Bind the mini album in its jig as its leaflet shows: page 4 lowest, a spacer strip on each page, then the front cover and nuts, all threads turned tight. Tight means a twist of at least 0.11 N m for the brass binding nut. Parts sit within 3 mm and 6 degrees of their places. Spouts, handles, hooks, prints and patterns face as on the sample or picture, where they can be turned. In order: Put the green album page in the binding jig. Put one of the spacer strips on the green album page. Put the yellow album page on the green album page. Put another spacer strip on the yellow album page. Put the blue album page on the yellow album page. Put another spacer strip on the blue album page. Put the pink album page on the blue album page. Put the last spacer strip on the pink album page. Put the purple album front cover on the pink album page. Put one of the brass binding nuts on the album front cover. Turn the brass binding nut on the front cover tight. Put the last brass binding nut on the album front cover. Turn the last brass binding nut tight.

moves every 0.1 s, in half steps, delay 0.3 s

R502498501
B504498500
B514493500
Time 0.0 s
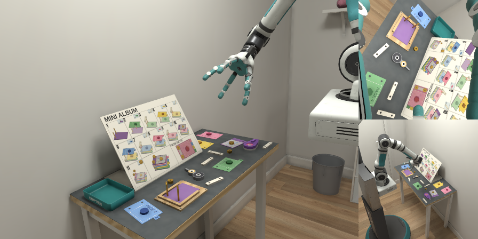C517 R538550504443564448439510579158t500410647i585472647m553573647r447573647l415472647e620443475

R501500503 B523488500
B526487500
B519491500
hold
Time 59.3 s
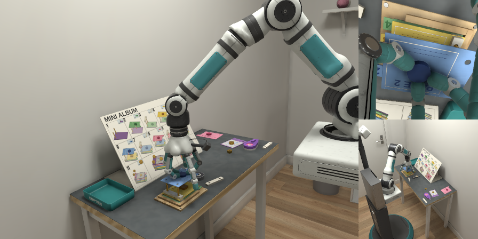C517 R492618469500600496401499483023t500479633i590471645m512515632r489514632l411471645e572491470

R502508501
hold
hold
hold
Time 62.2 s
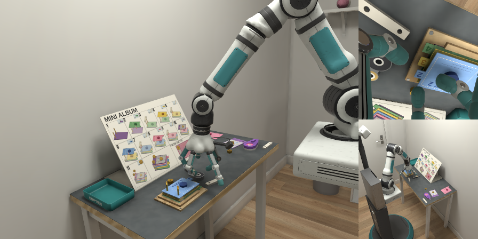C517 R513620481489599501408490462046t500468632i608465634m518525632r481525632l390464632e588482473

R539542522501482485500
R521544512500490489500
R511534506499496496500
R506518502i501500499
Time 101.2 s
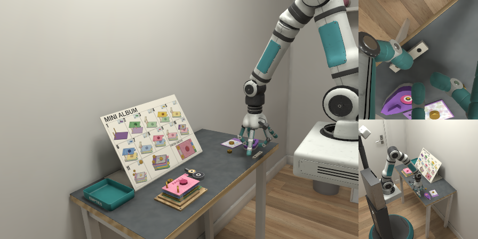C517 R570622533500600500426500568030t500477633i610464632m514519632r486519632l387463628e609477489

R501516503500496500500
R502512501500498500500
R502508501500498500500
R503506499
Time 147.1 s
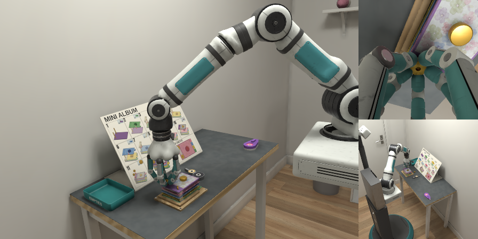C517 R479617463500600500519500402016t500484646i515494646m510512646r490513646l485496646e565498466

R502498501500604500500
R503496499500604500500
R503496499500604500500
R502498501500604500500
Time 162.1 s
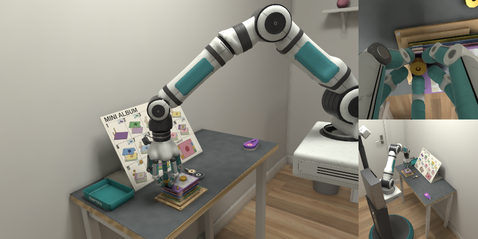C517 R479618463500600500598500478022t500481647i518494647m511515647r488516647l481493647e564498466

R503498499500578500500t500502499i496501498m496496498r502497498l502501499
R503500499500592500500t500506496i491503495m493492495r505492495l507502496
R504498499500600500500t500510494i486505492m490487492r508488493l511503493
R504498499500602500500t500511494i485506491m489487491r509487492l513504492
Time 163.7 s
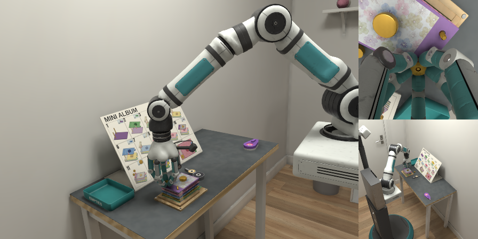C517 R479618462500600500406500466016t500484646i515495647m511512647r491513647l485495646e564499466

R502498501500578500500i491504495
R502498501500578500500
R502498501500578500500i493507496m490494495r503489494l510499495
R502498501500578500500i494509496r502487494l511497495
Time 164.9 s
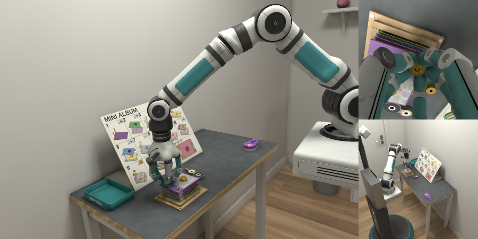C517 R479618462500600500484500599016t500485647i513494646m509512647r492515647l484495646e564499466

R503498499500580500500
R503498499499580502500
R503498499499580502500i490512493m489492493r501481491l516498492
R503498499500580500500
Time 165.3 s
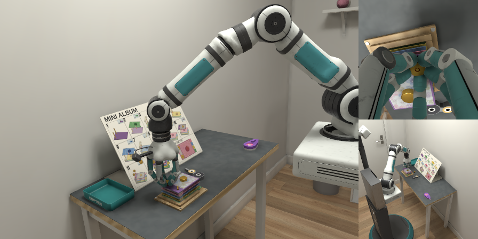C517 R479618462500600501541499591015t500485646i513494646m510511647r493515647l483496646e564499466

R502498501500578500500i488507493m486494493r504485492l516495493
R504498501499574502500i488506493m484495493r506484491l513502493
R504498499499548502500
R503498499500518500500i489507493m483497493l513503492
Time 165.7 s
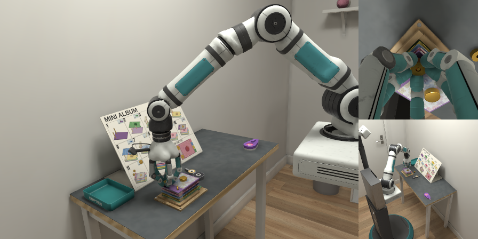C517 R478618462500600501584499554016t500485646i515498646m513509646r489513647l486493646e564499466

hold
hold
Rt500505498i495503497m494497497r503491496l507502497
Rt500499500i500500501m500499500r500499500l501500500
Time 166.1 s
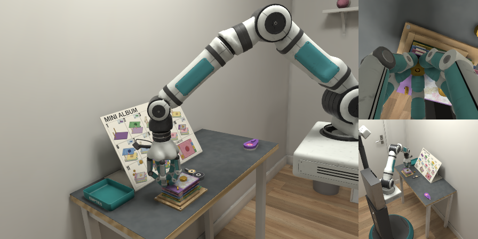C517 R479618463500600500596500528016t500485646i514496646m512509646r489514647l485493646e564499466

Ri501500500m501500500r499500500l500499500
Rm500501500r499500500l499499500
Rt500500499i500501499r499500500
Rt500499500i501500499m499501499r499501499l499500500
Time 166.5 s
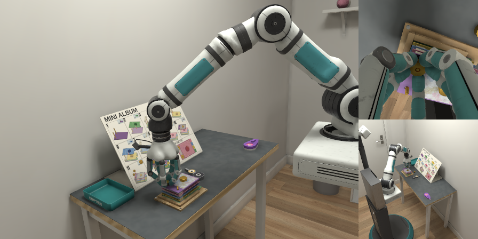C517 R479618462500600500596500528019t500483646i515495647m514510647r489516648l484492646e564499466

Rt500495500i505499499m501505499r497504499l496499500
Rt500494500i507498499m501508499l495500500
Ri506498500m501509499r498502499
Ri503498501m500505501
Rm499502501
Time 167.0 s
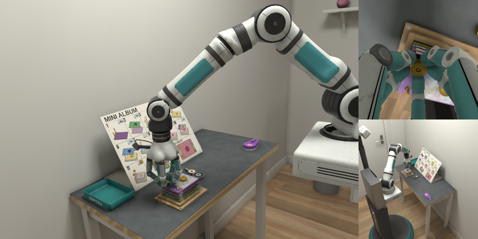C517 R479618462500600500596500528026t500479646i519495646m514514646r486518647l481492646e564499466

Rr501500500l500501500
Rm499499500
Rt500500501
hold
R504490501t500501500i498501499m499498499r501499500l501501500
R503476503i499500500m500499500r500499500l500500501
R505468510500488500500
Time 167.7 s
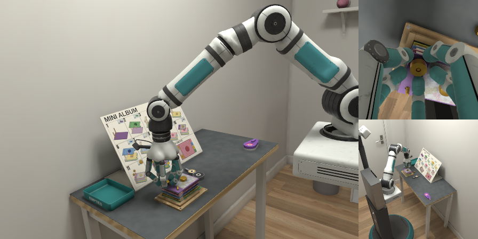C517 R479618462500600500596500528030t500477647i522493647m514519647r487519646l478493646e564499466

R505468521499468502500
R504474529499446502500
R504486531501424503500
R504494531501410503500l500500499
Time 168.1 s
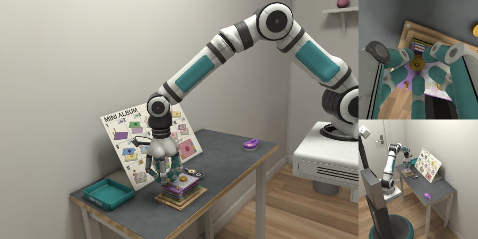C517 R479613464500600500594500535029t500478646i521493647m514518647r487518646l478493647e566496467

R504496529501404503500
R505496527504402501500
R503498527504402501500
R503498527504404501500
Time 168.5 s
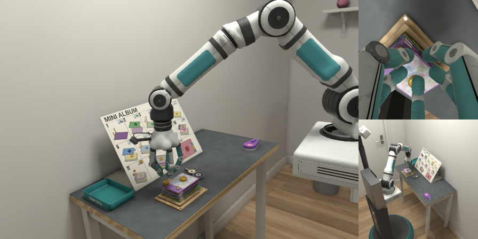C517 R479611470498600500559501580029t500478646i521493647m514518647r487518646l479493647e568495470

R504498529504404501500
R505498527504402501500
R505498527504400499500
R504498529504398499500
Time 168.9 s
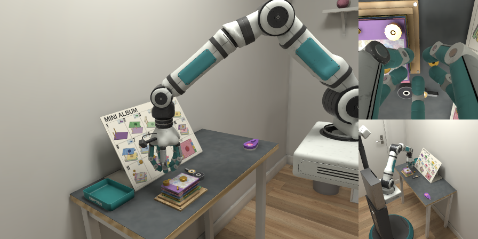C517 R479611476497600501491499600029t500478646i521493647m514518647r487518646l478493646e569494472

R504500529503398499500
R503504527503398499500
R504510525504398499500
R503516520504398499500
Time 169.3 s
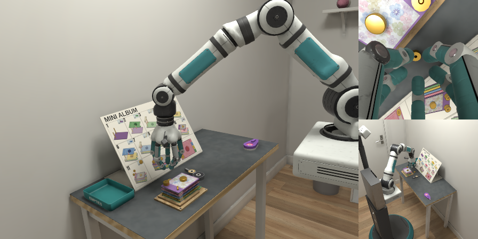C517 R480611482496600501426497567029t500478646i521493647m514518647r487518646l478493646e569495474

R504520514503398497500
R503522510503398497500
R504526508503398497500
R502526507501402498500
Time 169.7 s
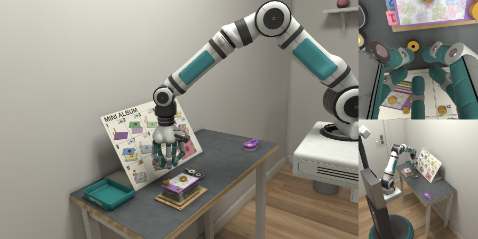C517 R480614487497600500400497497029t500478646i521493647m514518647r487518646l478493646e567496476

R501528504501414498500
R503530503501430498500
R504528501501452498500
R502524501500474500500
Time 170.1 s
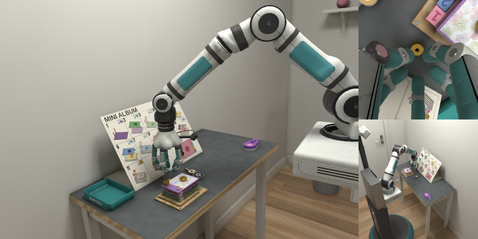C517 R480620489499600500428499431029t500478646i521493647m514518647r487518646l478493646e564500477

R502512501
R502502501500498500500
hold
hold
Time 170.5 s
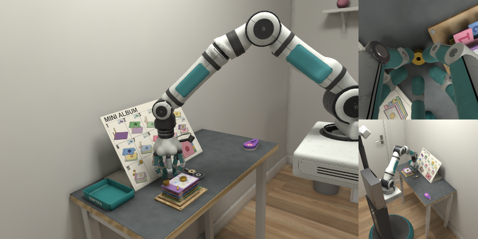C517 R480626489500600500452500412029t500478646i521493647m514518647r487518646l478493646e561502478

R504508499
R505518498
R504524499
R502520501
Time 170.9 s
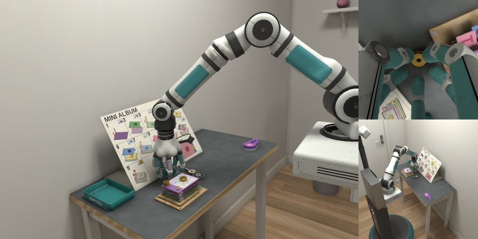C517 R480627489500600500453500412029t500478646i521493647m514518647r487518646l478493646e561503478

R502512501
hold
hold
hold
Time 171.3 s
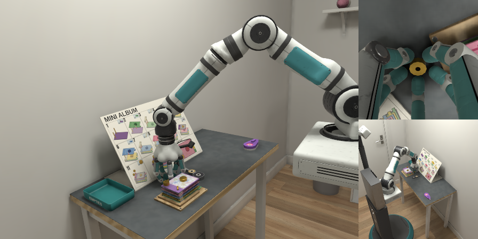C517 R480632489500600500452500412029t500478646i521493647m514518647r487518646l478493646e559505478

Rt500503500i497502500m497498500r502498500l502501500
Rt500504500i496502500m497496500r503496500l504501500
Rt500504500i495502500m497496500
Rt500504500i495502500m497496500r503496500l504501500
Rt500504500i495502500m497496500r503496500l504501500
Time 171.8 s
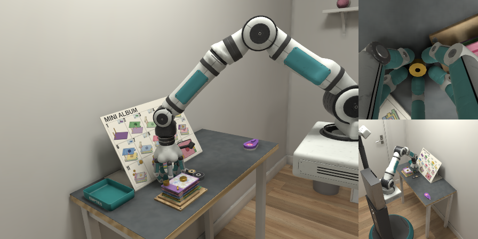C517 R480632489500600500452500412024t500480646i519494647m512516647r488517647l480494646e559505478

Rt500499500i495502500m499499500r501500500l504501500
Rt500502499i497501498m498497498r502497498l502501499
Rt500506497i492502495m495493495r505493495l507503496
Rt500510496i487504492m492489493r508489493l512504493
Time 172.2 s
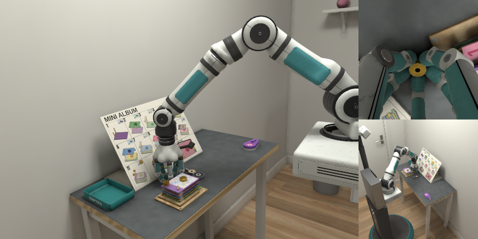C517 R480632489500600500452500412019t500482647i515495648m510514648r490514648l483494647e559505478

Rt500510495i486505492m491488492r509488492l513504492
hold
Ri487504492
Rl512505493
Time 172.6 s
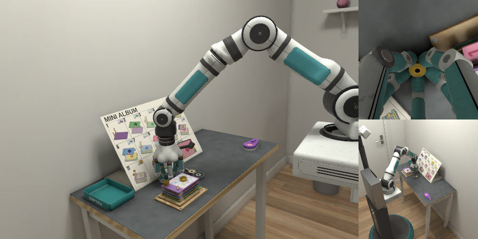C517 R480632489500600500452500412016t500484646i514496646m509513647r490513646l484494646e559505478

hold
hold
R502484501
R503468499499498502500
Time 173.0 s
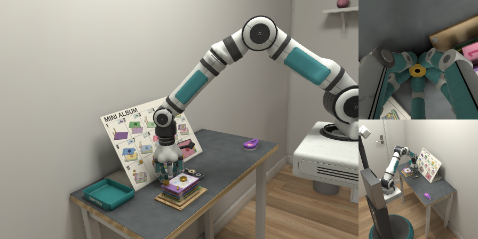C517 R480632489500600500452500412016t500484646i514496646m509513647r490513646l484495646e559505478

R505452498499484504500
R506440496501468504500
R505436491504446508500
R506440483505428510500
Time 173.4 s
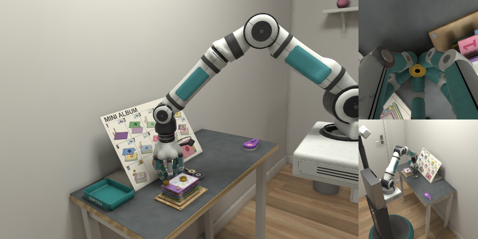C517 R480626488499600500457499410016t500484646i514496646m509513647r490513646l484495646e562502478

R509452474506420508500
R513464462506418506500
R515478452507416505500
R515490446506414500500
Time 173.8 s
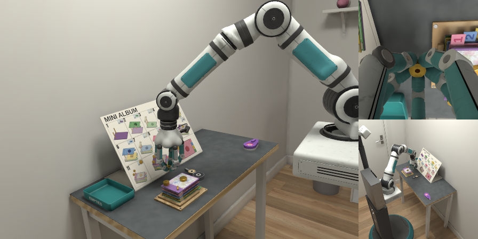C517 R481614485493600501504501400016t500484646i514496646m509513647r490513646l484495646e570494475

R515498446505414498500
R515500446506416496500
R516498444505416493500
R516496444503420492500t500509495i488504493r509488492
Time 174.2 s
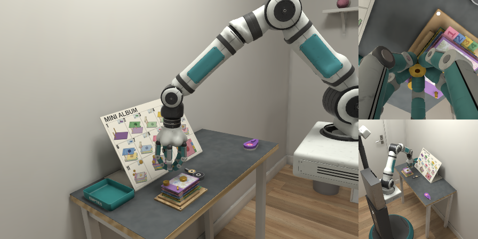C517 R484612474491600500563506422016t500484646i514496646m509513647r490513646l484495646e573491471

R514498448501430492500
R516500450501444492500
R513502458502466494500
R509504469501484498500
